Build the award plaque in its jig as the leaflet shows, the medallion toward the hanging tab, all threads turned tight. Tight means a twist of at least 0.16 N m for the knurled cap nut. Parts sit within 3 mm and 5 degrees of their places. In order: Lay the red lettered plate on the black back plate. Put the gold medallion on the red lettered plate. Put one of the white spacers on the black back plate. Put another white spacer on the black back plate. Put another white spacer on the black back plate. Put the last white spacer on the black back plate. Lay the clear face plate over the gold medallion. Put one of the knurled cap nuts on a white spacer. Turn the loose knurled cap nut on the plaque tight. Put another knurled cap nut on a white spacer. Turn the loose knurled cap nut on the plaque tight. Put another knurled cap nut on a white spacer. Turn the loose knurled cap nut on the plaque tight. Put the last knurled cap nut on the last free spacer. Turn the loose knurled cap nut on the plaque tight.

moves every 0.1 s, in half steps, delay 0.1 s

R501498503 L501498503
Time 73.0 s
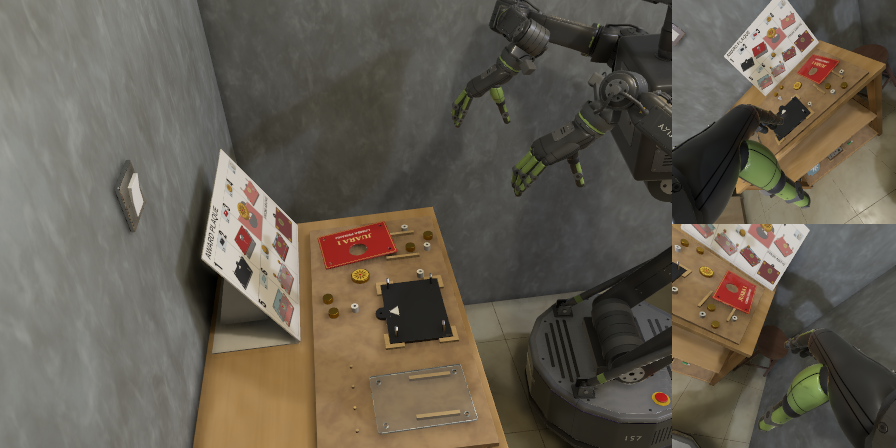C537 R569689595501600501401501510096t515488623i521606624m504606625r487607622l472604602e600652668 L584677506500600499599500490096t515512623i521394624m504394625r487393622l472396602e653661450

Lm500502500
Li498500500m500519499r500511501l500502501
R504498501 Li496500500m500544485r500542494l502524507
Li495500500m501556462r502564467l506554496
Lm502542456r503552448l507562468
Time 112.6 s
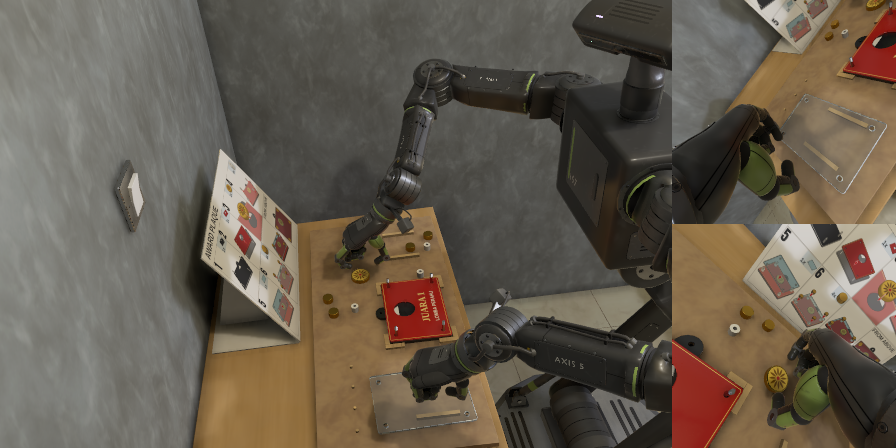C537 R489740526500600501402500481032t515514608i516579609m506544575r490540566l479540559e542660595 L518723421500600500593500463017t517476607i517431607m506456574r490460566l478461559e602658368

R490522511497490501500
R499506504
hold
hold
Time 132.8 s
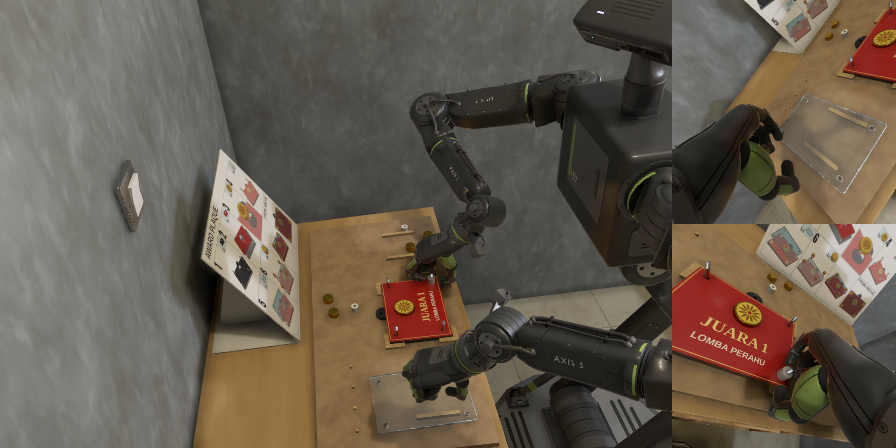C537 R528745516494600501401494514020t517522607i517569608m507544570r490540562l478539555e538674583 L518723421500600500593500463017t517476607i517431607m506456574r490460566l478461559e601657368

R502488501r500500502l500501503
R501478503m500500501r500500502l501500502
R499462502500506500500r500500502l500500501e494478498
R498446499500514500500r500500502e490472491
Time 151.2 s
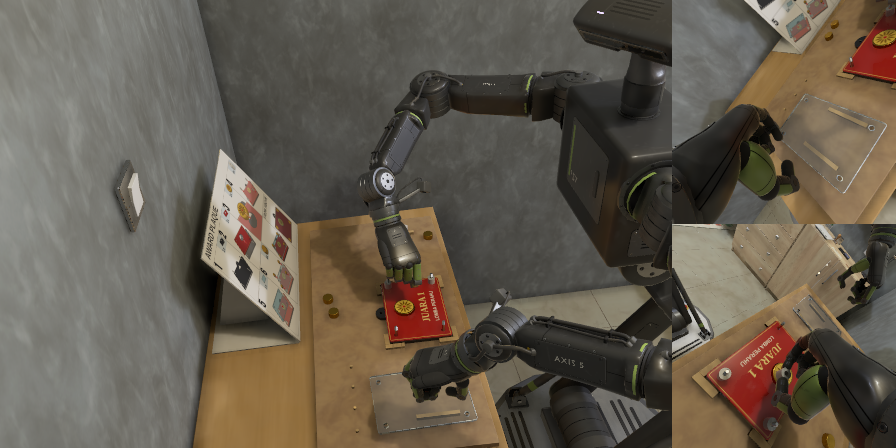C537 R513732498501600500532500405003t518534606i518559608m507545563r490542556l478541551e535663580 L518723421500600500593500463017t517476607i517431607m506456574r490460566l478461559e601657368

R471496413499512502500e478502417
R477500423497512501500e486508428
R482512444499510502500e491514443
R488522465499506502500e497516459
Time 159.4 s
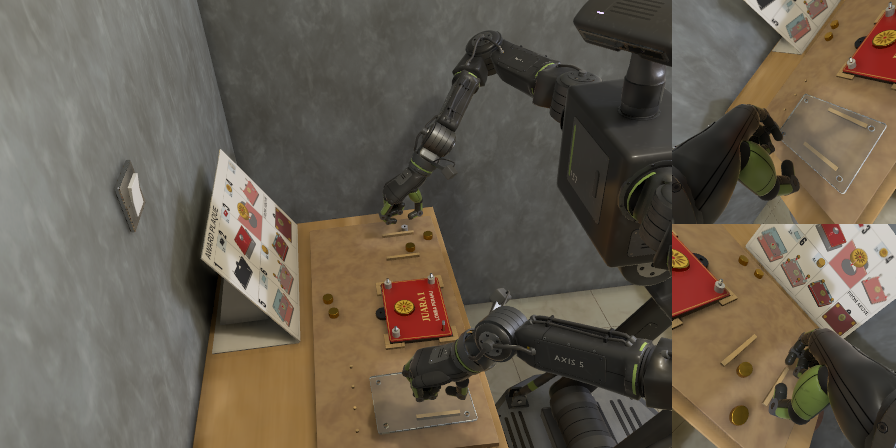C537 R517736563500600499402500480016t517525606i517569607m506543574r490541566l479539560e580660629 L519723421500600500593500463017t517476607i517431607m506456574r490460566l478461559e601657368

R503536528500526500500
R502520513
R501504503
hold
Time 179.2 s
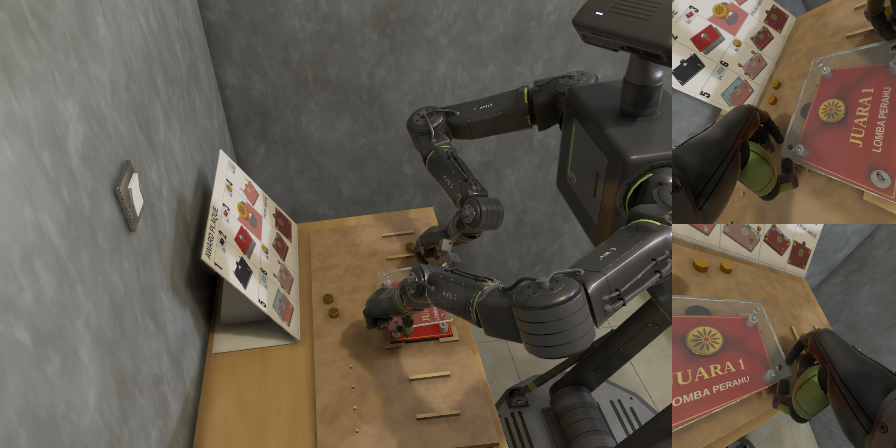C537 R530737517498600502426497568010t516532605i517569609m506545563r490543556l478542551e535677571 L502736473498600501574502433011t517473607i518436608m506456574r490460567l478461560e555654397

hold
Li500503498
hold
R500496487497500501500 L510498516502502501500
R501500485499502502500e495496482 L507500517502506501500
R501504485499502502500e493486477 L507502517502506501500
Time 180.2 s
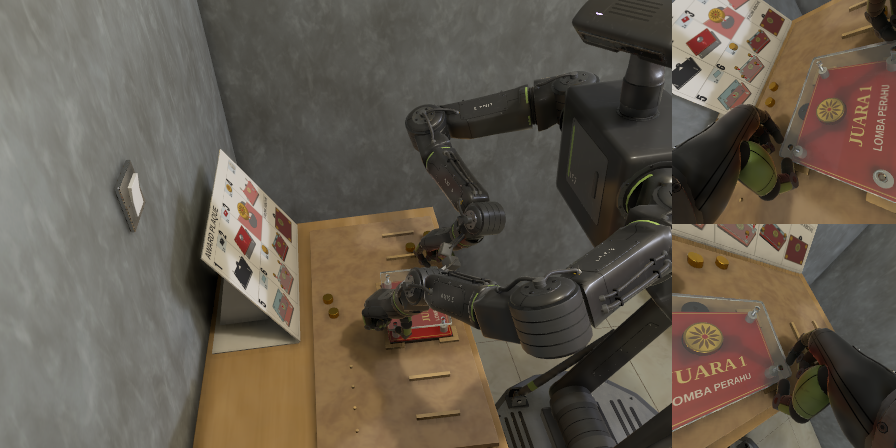C537 R531739516498600503429496570010t515532605i517569609m506545563r490543556l478542551e534674568 L501738473497600501572503431011t517473607i518436608m506456574r490460567l478461560e555655397

R497504489e495488488 L510504516
R497502489e495482484 L510502516
R497500489e495480484 L512502516i500502498
R497500491 L512502516
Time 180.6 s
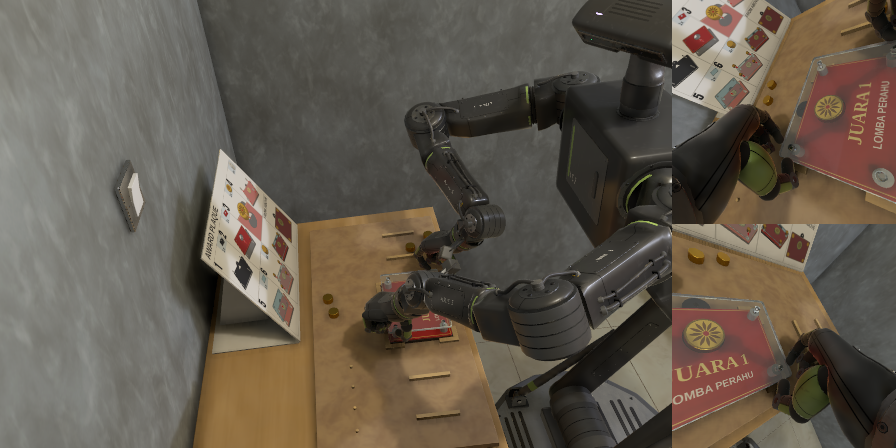C537 R531741516498600503429496570010t516532605i517569609m506545563r490543556l478542551e533671567 L501739473497600501572503431011t517473607i518436608m506456574r490460567l478461560e554656398

R497502491 L512502516
R497502491 L509502518
R495500488 L509502518
R495500488 L510502516t509492497
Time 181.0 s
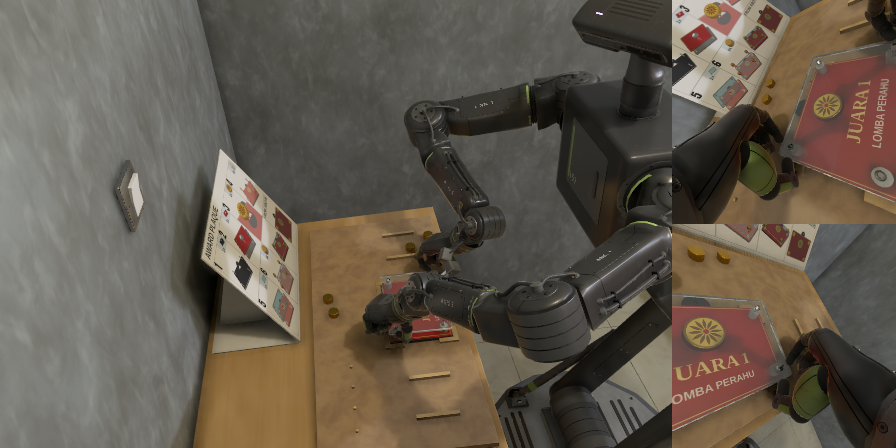C537 R531742516498600503429497570010t516532605i517569609m506545563r490543556l478542551e533671566 L501741473497600501572503431011t518472607i518435607m506456574r490460567l478461560e554657398

R502498501500500500500 L502498501500500500500i500503499
hold
hold
Rt502505498 L505496510
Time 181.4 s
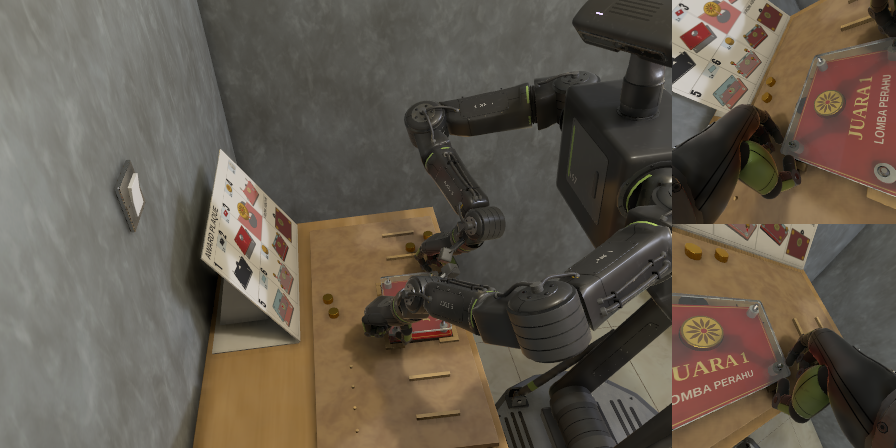C537 R531742517498600503429497570008t516532605i517567608m506545563r490543556l478542551e533672567 L501741472497600501572503431009t522471607i518437607m506456574r490460567l478461560e554657398

Lt504494497
Lt503494497i500501500
Ri501492497 Lt502497498i499498500
R502496501t501502500i501496499 L502496507t502503499i498492500
R504496506t500499500i500501500 L499496502t501504499i498490500
R508496509t499497500i499503500 L497494497t501506500i499493500
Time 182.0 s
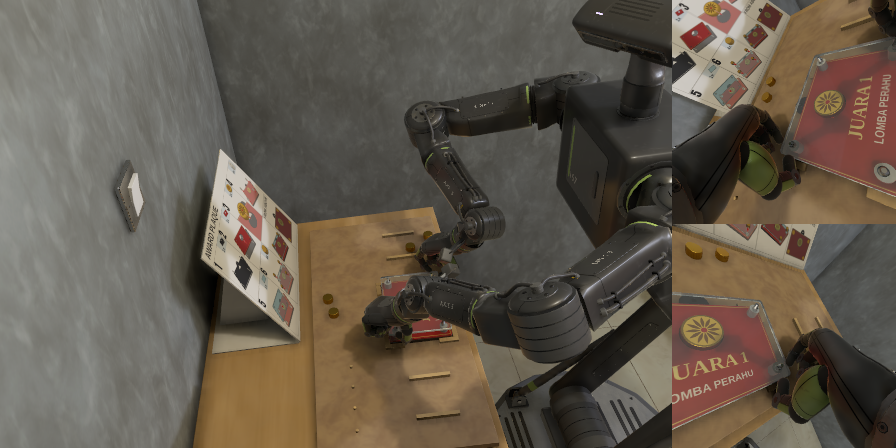C537 R531742517498600503429497570008t517533605i517567608m506545563r490543556l478542551e533671567 L501741472497600501572503431013t521472606i517432607m506456574r490460567l478461560e554657398

R509494511t499495500i499505500e497482501 L496494492t500505501
R509488511t499492502i499505500m500499504r500498502l500499501e496472499 L497488491t499505501
R506480506t500492502m500498507r500498506l501498505e497474503 L498480493t496502500
R505464504500496500500t500495501m500499509r500499505l500498504e497462503 L499460497t495501500i500501501
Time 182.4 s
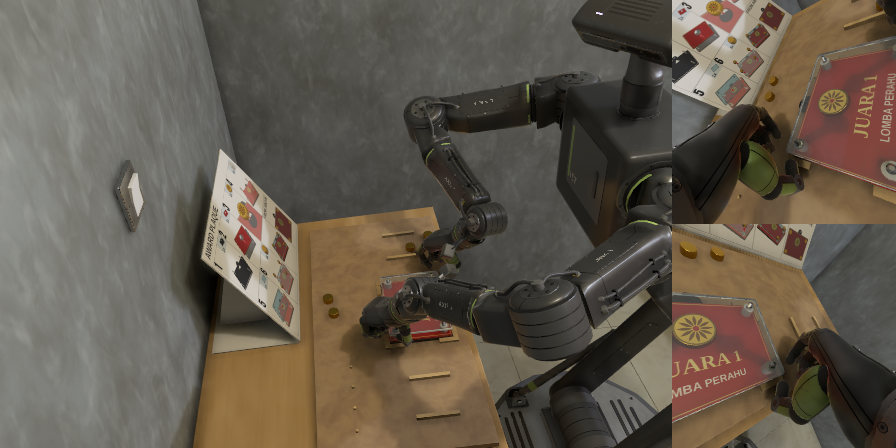C537 R532740519498600503429496570016t516526606i517572608m506544565r490541557l478541551e533667568 L500739471497600501572503431021t521478607i517427607m506456574r490460567l478461560e555655397

R503448503500492500500t501497500r500499503l501498504e496436501 L500440500
R501430503500486500500m500500505r500500505l500499504e500414506 L506422496
R500414506498482499500m500500503l501499504e510398516 L508408488
R493422527499480497500r500500504l500500503e521414547 L515426459499500497500
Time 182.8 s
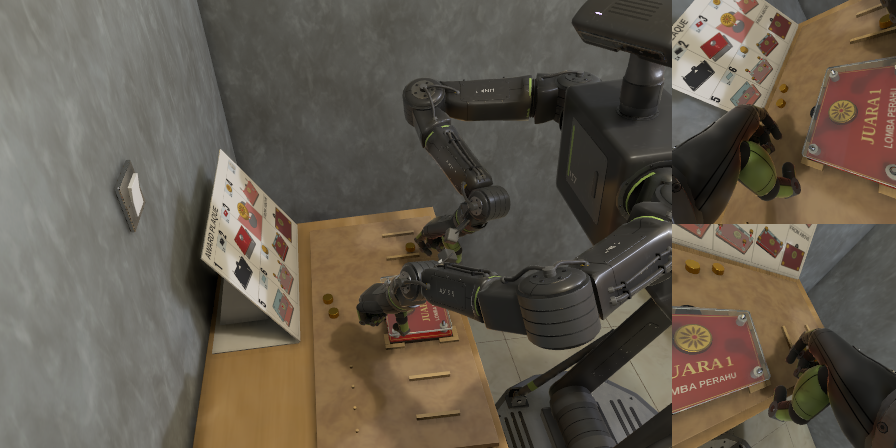C537 R532728520498600502423497564020t517522606i517572608m506543573r490540563l478539557e533650569 L499725470497600501572503431021t517479607i517428608m506456574r490460567l478461560e559645394

R480442556501478498500e534442584 L527456429
R469468576500480500500l500500501e544466611 L533482410
R463486587498480499500e557494624 L533494404
R462494591500478500500e567510625 L533498404
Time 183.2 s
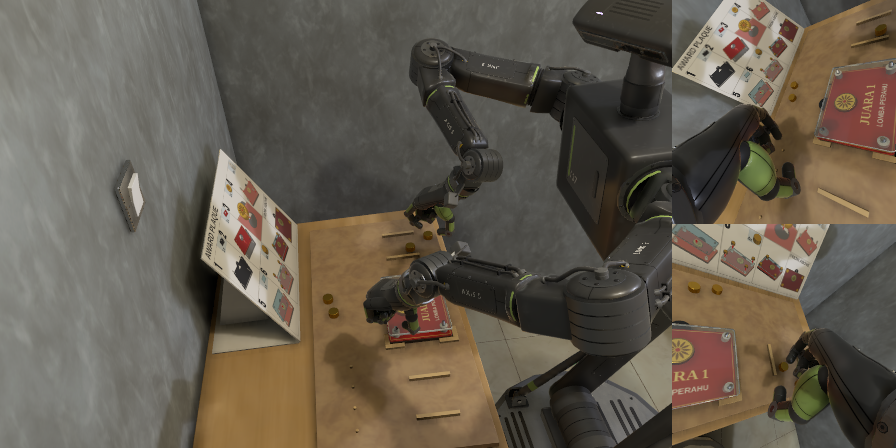C537 R527717532498600501414498551021t517522606i517572608m506543574r490540566l478539559e542641592 L505717453498600501572502431021t517479607i517428608m506456574r490460567l478461560e574644381

R462498593500478500500e578512616 L534498402499500497500
R462498591500480500500e586512606 L533498406
R462498591500480500500e591514590 L531498411
R465498588500480500500 L527498423
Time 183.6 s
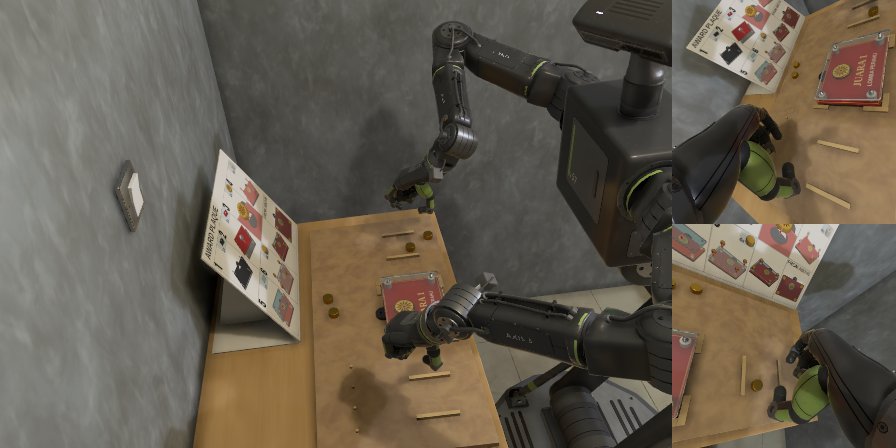C537 R518717552500600500407500537021t517522606i517572608m506543574r490540566l478539560e561644616 L513717432499600501573501431021t517479607i517428608m506456574r490460567l478461560e591650372

R468498578500480500500 L519498441
R472496567500482500500e570532550 L511498466
R478498554500486500500 L506500487
R486500536500492500500
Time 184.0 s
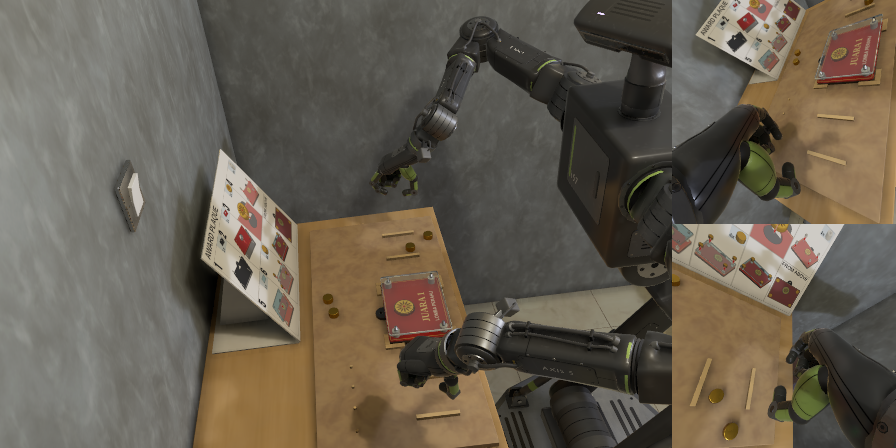C537 R512717567500600499403501523021t517522606i517572608m506543574r490540566l478539560e576650626 L516717421499600501572501431021t517479607i517428608m506456574r490460567l478461560e598652369

hold
R502496501501500503500
hold
hold
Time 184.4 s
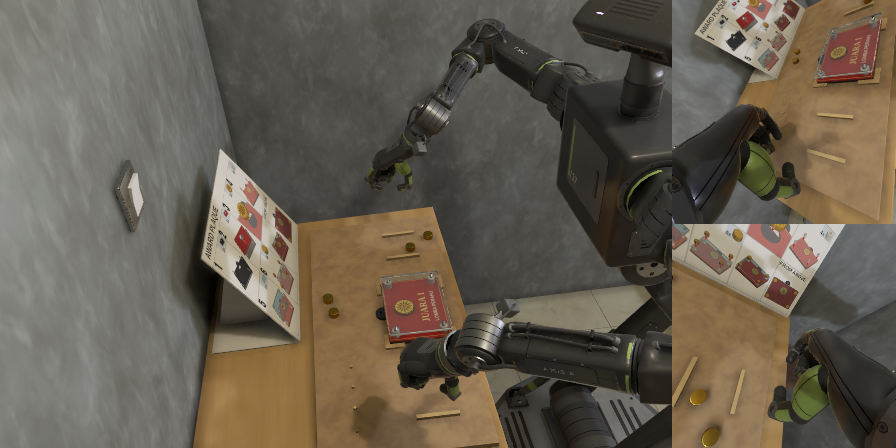C537 R510717570500600500402500521021t517522606i517572608m506543574r490540566l478539560e577650627 L516717421500600500572500431021t517479607i517428608m506456574r490460567l478461560e598652369

hold
hold
L500498500
hold
hold
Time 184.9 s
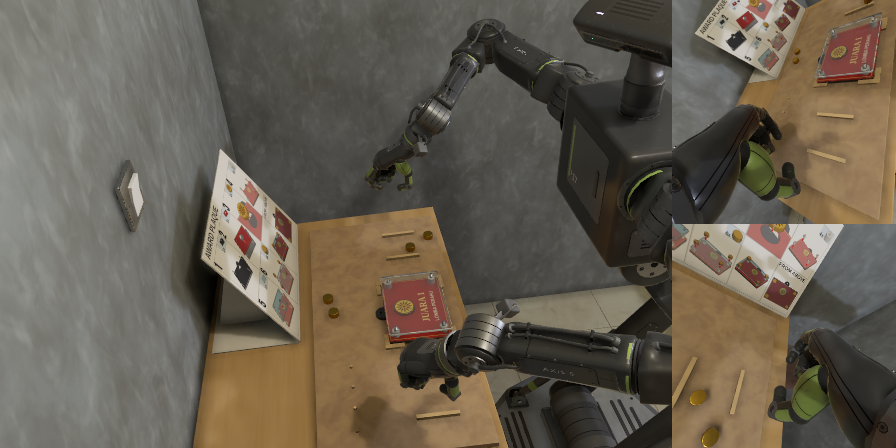C537 R510717570500600500402500521021t517522606i517572608m506543574r490540566l478539560e577651627 L516717421500600500572500431021t517479607i517428608m506456574r490460567l478461560e598652369

hold
R502498501500498500500
R498496499501496503500
R492494498502490507500
R488490492505482510500
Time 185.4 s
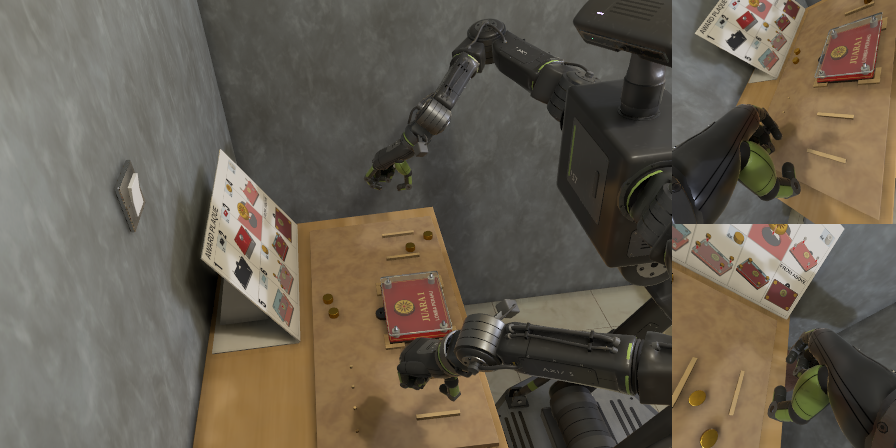C537 R509717570498600501401497517021t517522606i517572608m506543574r490540566l478539560e578651627 L516717421500600500572500431021t517479607i517428608m506456574r490460567l478461560e598652369

R482486490508478513500
R477484486511472518500
R473480485515464524500
R472476483519458527500
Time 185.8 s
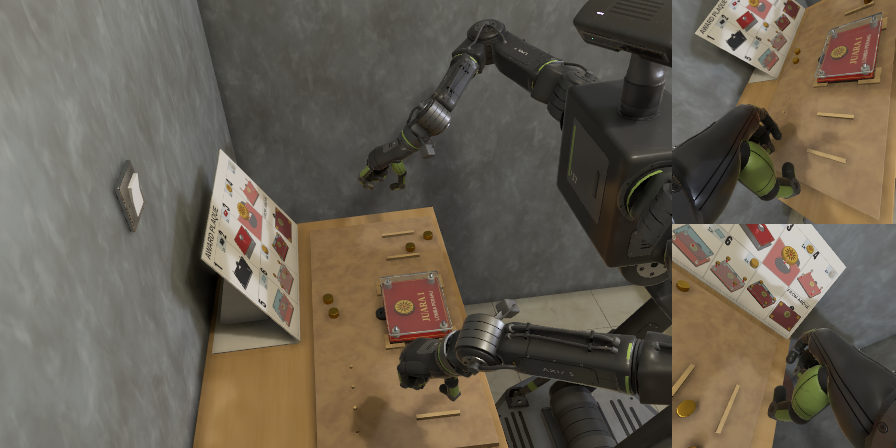C537 R503714567483598507401484495021t517522606i517572608m506543574r490540566l478539560e578651627 L516717421500600500572500431021t517479607i517428608m506456574r490460567l478461560e598652369

R471470478524454531500e505514504
R473466474529450535500e505514504
R474462470536446539500e505512504
R478458465540442545500e507514504
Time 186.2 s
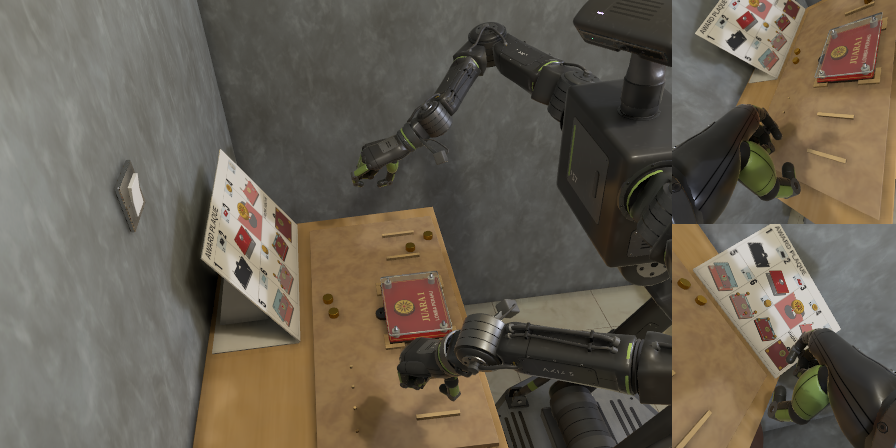C537 R496706562455588516418466454021t517522606i517572608m506543574r490540566l478539560e579654628 L516717421500600500572500431021t517479607i517428608m506456574r490460567l478461560e598652369

R483456461545438548500e509514505
R490456459550438552500e506512502
R500456456557438556500e506512502
R510458451562436560500e507514504
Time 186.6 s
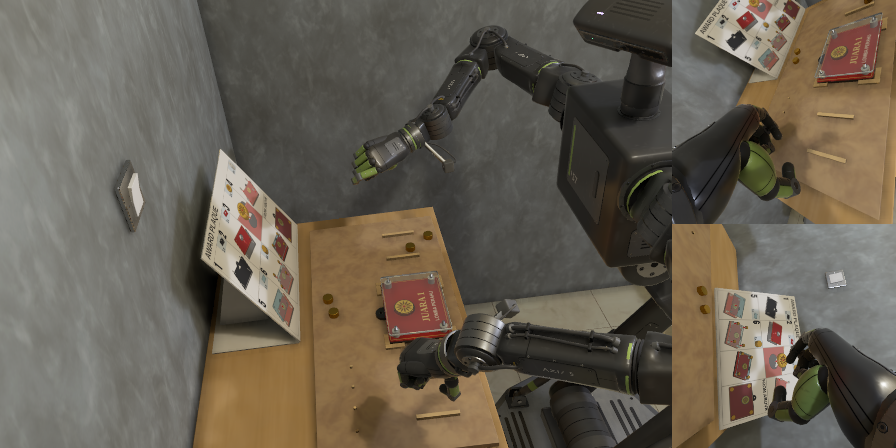C537 R492696552419556513465470411021t517522606i517572608m506543574r490540566l478539560e580656629 L516717421500600500572501431021t517479607i517428608m506456574r490460567l478461560e598652369

R520462450567436566500
R529470450570436569500
R539480450573438572500 L502498501
R550492451576438575500
